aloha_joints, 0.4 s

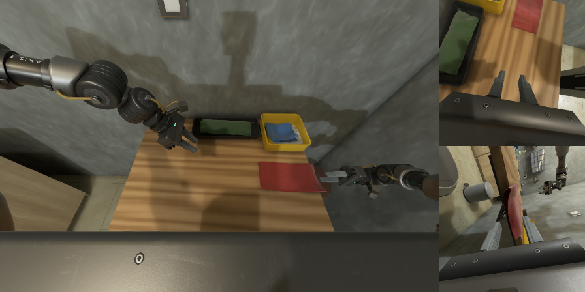R joints 47 63 -100 53 -21 95 -72, 381 -461 -5, 2 99 -10, 0 10 99, 46. L joints 110 37 -119 127 -32 5 88, 426 90 175, -1 -58 -82, -100 2 0, 30. Torso joints 717. Base. Head 0 55. Camera 122 0 602, 57 0 -82, 0 -100 0
[1.913, 0.648, -2.074, 2.219, -0.563, 0.080, 1.536, 0.27, 0.819, 1.096, -1.747, 0.930, -0.360, 1.656, -1.264, 0.42, 0.717, 0.000, 0.000, 0.000, 0.001, 0.961]

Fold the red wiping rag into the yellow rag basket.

[1.913, 0.648, -2.073, 2.219, -0.563, 0.080, 1.536, 0.27, 0.786, 1.125, -1.656, 1.078, -0.400, 1.526, -1.261, 0.42, 0.717, 0.000, 0.000, 0.000, 0.001, 0.961]
